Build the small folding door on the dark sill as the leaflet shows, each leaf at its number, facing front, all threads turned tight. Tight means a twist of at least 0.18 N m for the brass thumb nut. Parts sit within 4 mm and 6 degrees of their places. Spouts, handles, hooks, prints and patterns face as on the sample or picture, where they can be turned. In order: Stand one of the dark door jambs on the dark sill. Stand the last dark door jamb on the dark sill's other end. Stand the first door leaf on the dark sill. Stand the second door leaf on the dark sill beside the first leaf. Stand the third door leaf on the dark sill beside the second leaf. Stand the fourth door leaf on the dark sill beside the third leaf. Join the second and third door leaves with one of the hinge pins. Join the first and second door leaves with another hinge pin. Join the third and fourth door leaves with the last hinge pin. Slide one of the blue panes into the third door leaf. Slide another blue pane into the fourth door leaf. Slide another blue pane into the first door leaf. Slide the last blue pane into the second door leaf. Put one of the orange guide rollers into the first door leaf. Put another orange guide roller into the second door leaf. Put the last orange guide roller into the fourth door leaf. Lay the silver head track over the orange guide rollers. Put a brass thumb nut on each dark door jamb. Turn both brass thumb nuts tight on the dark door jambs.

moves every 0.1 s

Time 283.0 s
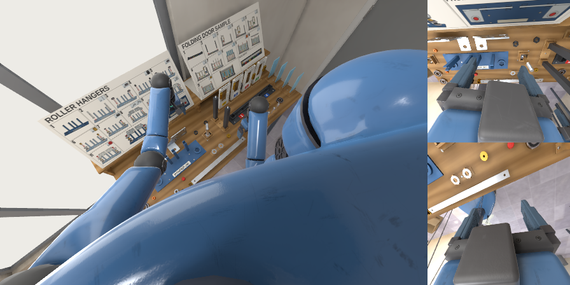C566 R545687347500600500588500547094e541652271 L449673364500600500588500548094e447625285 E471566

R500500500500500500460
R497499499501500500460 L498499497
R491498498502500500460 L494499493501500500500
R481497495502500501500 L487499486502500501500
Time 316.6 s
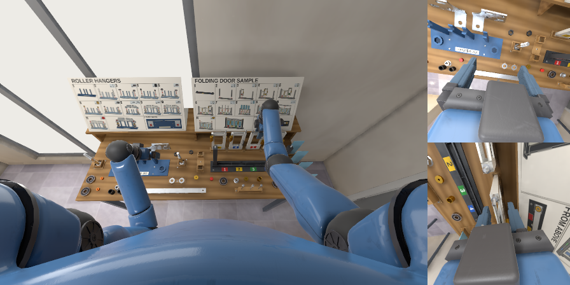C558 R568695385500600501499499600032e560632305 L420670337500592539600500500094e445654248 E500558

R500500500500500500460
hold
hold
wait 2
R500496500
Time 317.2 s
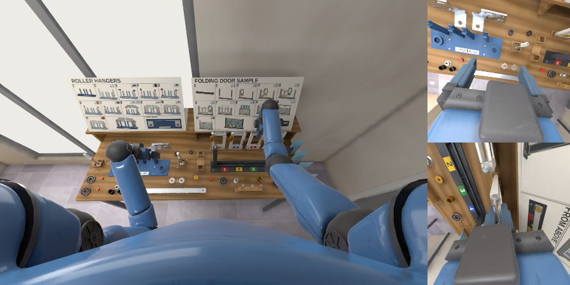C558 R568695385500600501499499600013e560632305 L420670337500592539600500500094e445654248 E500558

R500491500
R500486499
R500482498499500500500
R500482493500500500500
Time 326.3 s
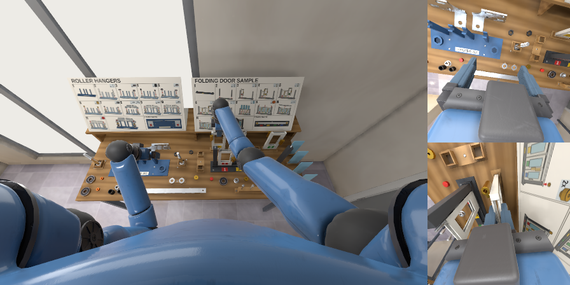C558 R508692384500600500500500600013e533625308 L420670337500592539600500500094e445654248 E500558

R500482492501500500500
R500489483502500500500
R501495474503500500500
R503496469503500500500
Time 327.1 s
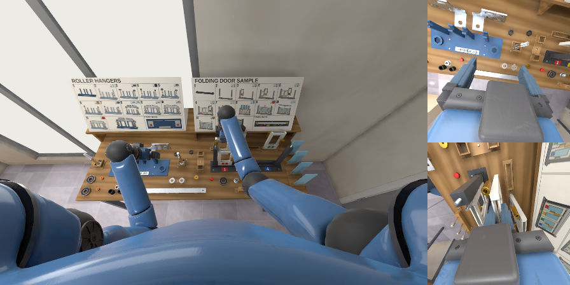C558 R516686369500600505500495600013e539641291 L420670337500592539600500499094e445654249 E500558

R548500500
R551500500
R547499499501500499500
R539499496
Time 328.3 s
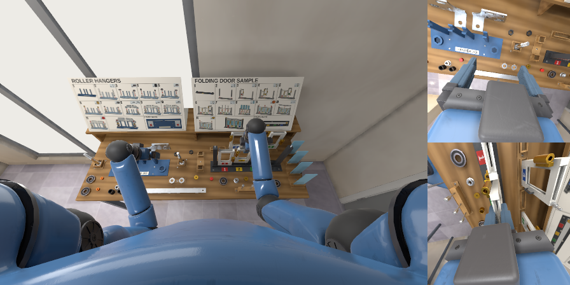C558 R544688354500600507500493600013e551650273 L420670337500592539600500500094e444654249 E500558

R492501502496500500500
R496500503495500500500
R499500502496500500500
hold
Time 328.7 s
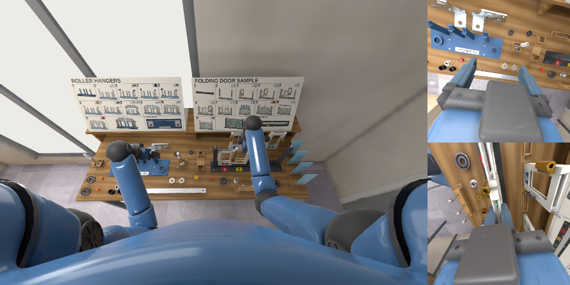C558 R542689354500600500500500600013e550649276 L420670337500592539600500500094e445654248 E500558

hold
hold
hold
hold
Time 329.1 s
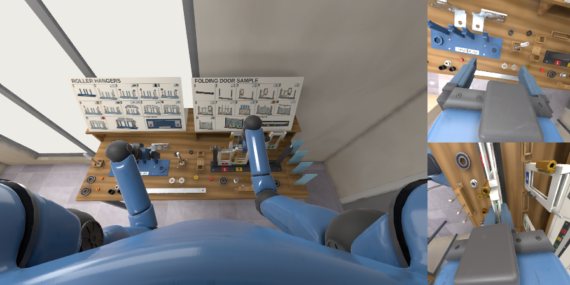C558 R542689354500600500500500600013e550649277 L420670337500592539600500500094e444654248 E500558

hold
hold
R500500500
R500502500
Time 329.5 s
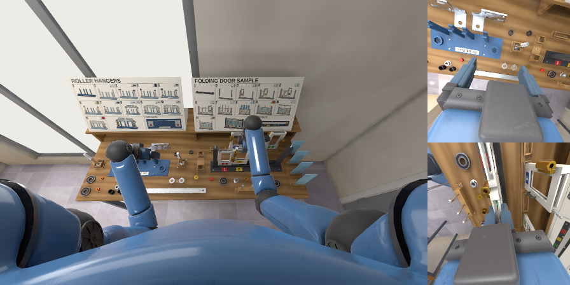C558 R542689354500600500500500600013e550649277 L420670337500592539600500500094e445654248 E500558

R499503500499500500500
R499504499
R500504500
R500503500
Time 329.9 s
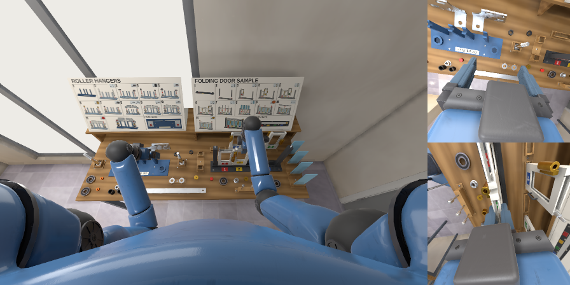C558 R542691354500600499500501600013e550648277 L420670337500592539600500500094e445654248 E500558

R500503500
R500504499
R500504499
R500504499
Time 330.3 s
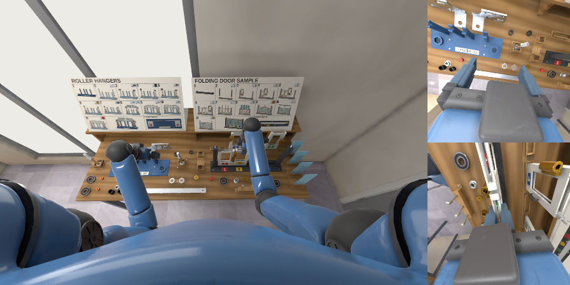C558 R542693354500600499500501600013e550649276 L420670337500592539600500500094e444654248 E500558

R500503500
R500503500
R500502500
hold
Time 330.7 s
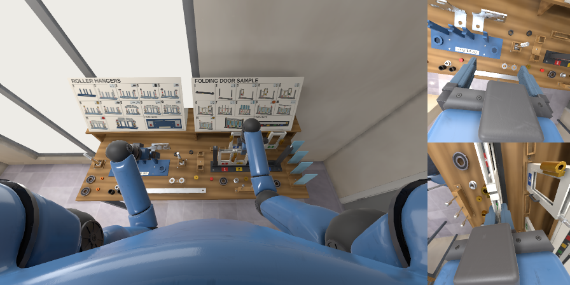C558 R542695355500600499500501600013e550649276 L420670337500592539600500500094e445654248 E500558

hold
R500499500
hold
hold
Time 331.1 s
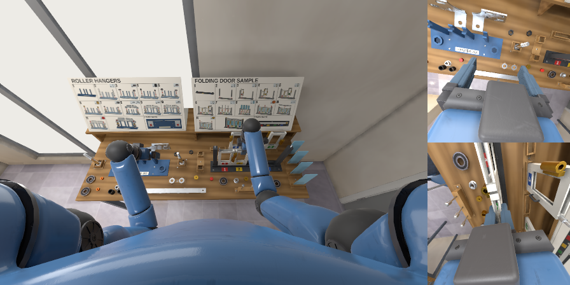C558 R542695354500600499500501600013e550649276 L420670337500592539600500500094e445654248 E500558

hold
R500500500500500500522
hold
hold
hold
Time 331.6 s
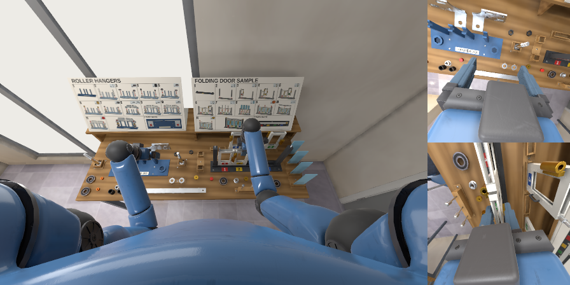C558 R542695355500600499500501600034e550649277 L420670337500592539600500500094e445654248 E500558

hold
hold
R500498499
R500493499
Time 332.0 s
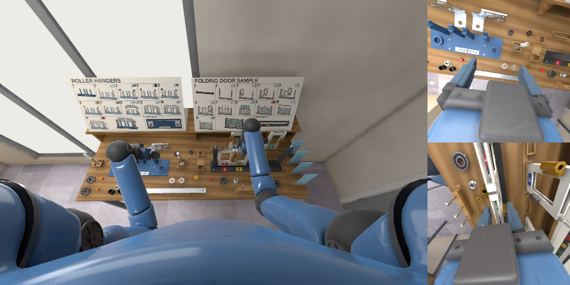C558 R542694355500600499500501600035e550649276 L420670337500592539600500500094e445654248 E500558

R500486500501500500500
R499476501502500500500
R500470501503500500500
R501471502504500501500
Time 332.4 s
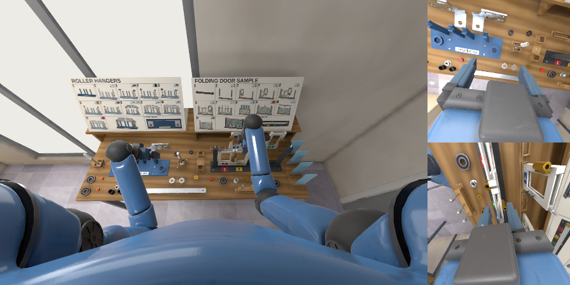C558 R542685355500600502500498600035e550648277 L420670337500592539600500500094e445654248 E500558

R504477503504500501500
R510486506504500500500
R518493510
R529496515500500499500
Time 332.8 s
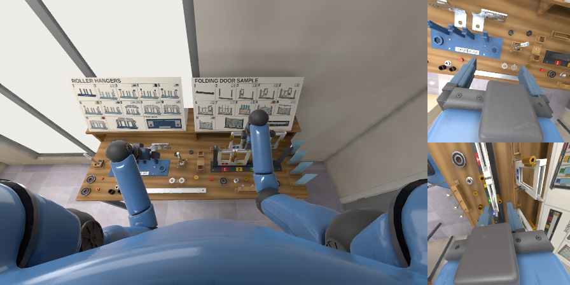C558 R545678357500600508500492600035e551648279 L420670337500592539600500499094e445654248 E500558

R537497519498500499500
R542497521496500500500
R545497522496500500500
R545496522496500500500
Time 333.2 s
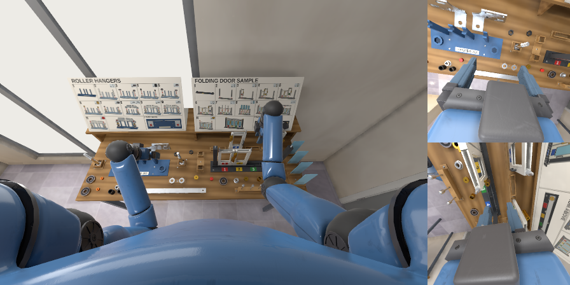C558 R564677366500600503500497600035e557643289 L420670337500592539600500499094e445654248 E500558

R545496522496500500500
R545496523
R544496523
R542496522
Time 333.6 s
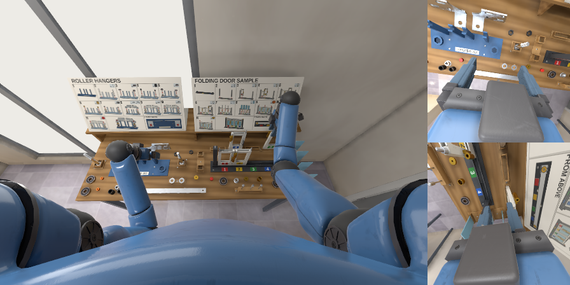C558 R584675376499600499500501600035e566634301 L420670337500592539600500499094e445654248 E500558

R538497520
R530498515
R520502510
R510510505501500499500
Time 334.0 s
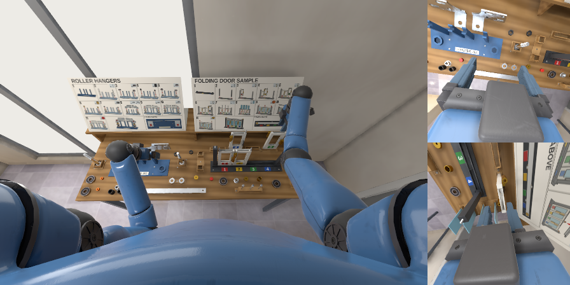C558 R597675383499600499500501600035e573626308 L420670337500592539600500499094e444654248 E500558

R504518503
R501525501
R500529501
R500531501
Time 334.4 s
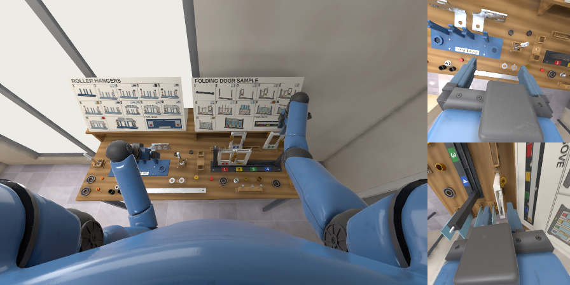C558 R599686384500600499500501600035e574625308 L420670337500592539600500500094e445654248 E500558

R500527501
R500519501
R499512500
hold
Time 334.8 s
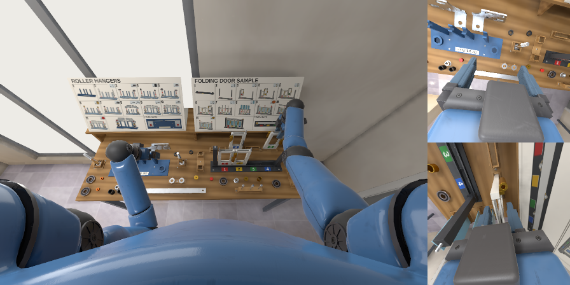C558 R598695384500600499500501600035e574624309 L420670337500592539600500500094e444654248 E500558

hold
R500499500
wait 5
R500500500500500500464
hold
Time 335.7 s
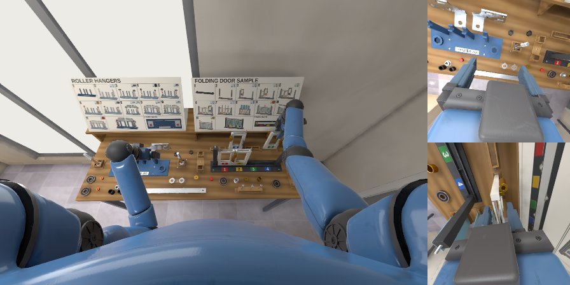C558 R598695384500600500500500600035e574624309 L420670337500592539600500500094e445654248 E500558

hold
hold
hold
R500500499
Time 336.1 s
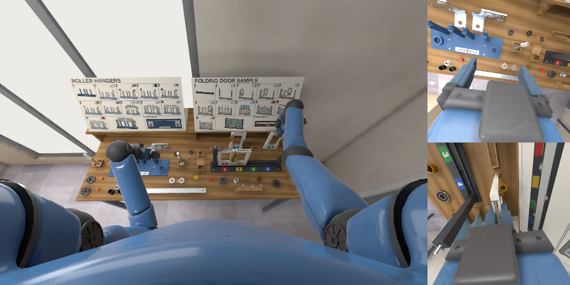C558 R598695385500600500500500600013e574624309 L420670337500592539600500500094e445654248 E500558

R500498500
R500493500
R500487500
R500482499
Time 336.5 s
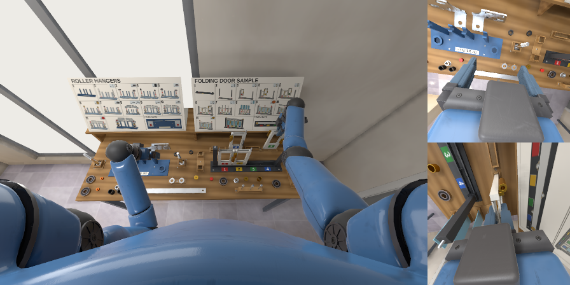C558 R598692384500600500500500600013e574625309 L420670337500592539600500500094e444654248 E500558

R500482495501500500500
R500487488
R500493479502500500500
R499496472503500500500
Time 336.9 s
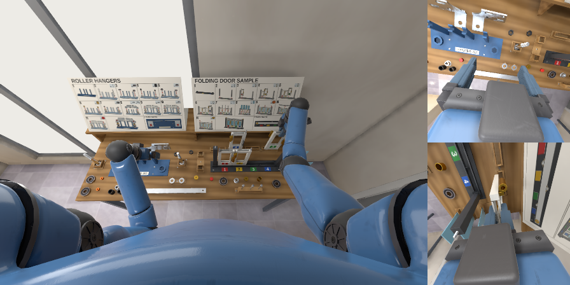C558 R598687378500600502500498600013e573631303 L420670337500592539600500499094e445654248 E500558

R496497470503500500500
R490497477502500500500
R481498485
R469499493
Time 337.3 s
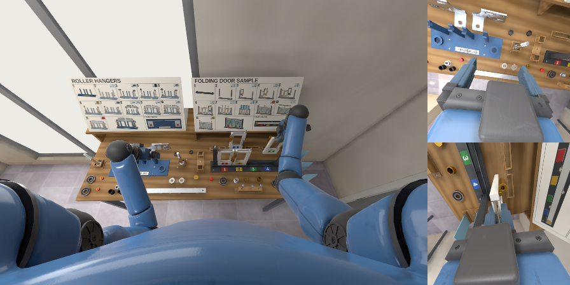C558 R592686369500600505500495600013e568640292 L420670337500592539600500500094e444654249 E500558

R460500498
R456500500
R457500498
R465500495
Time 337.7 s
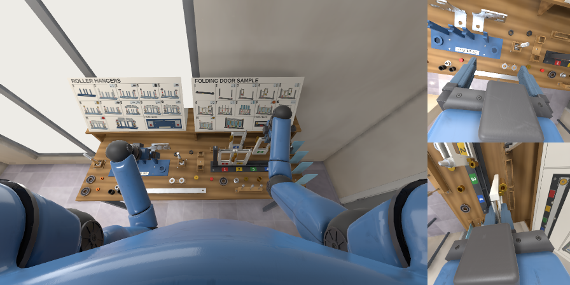C558 R574687368501600505500495600013e561643288 L420670337500592539600500500094e445654248 E500558

R476501489499500501500
R487501480497500501500
R494502474495500500500
R498502474495500500500
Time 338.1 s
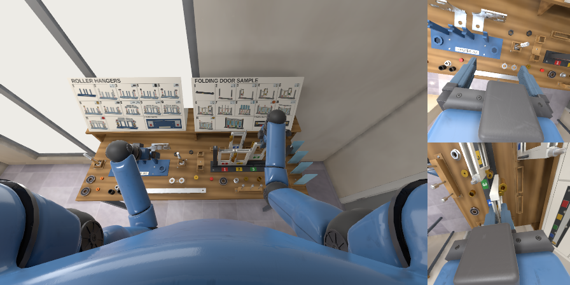C558 R568688360500600500500500600013e558646283 L420670337500592539600500500094e444654248 E500558

R497502479496500500500
R494502487
R492501494
R494501498502500500500
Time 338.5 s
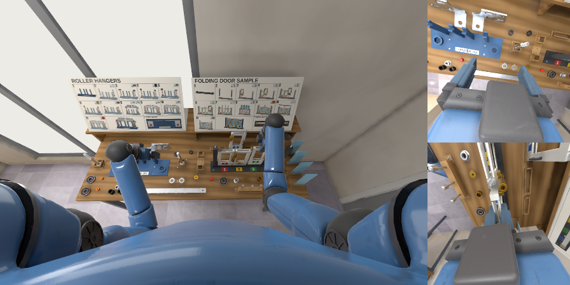C558 R566689355500600498500502600013e557648279 L420670337500592539600500500094e445654248 E500558

R497501499503500500500
R499500499
hold
hold
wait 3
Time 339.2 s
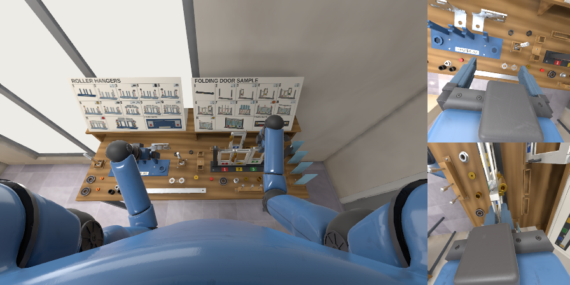C558 R565689355500600500500500600013e557648277 L420670337500592539600500500094e445654248 E500558

R500500499
R499502499
R499503499
R500503500
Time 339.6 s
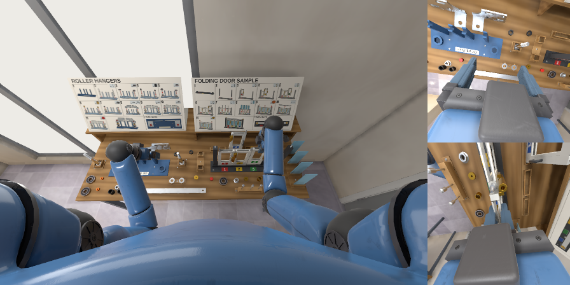C558 R565691355500600500500500600013e557648277 L420670337500592539600500499094e444654248 E500558

R500504500
R500504500
R500504499
R500504500
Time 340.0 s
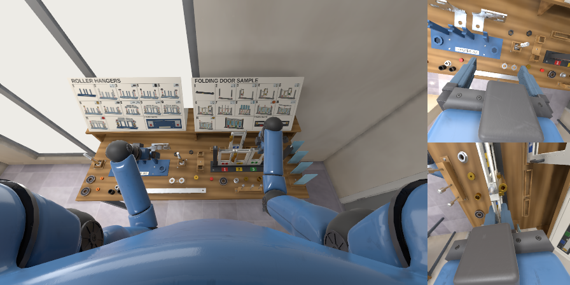C558 R565693354500600500500500600013e557649277 L420670337500592539600500500094e444654248 E500558

R500504500
R500503500
R500503499
R500503499
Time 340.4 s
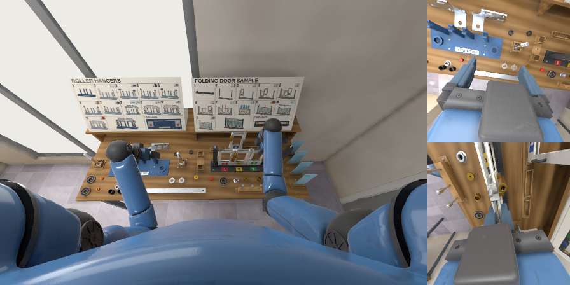C558 R565695354500600500500500600013e557649276 L420670337500592539600500500094e444654248 E500558

R500502500
R500499500
hold
hold
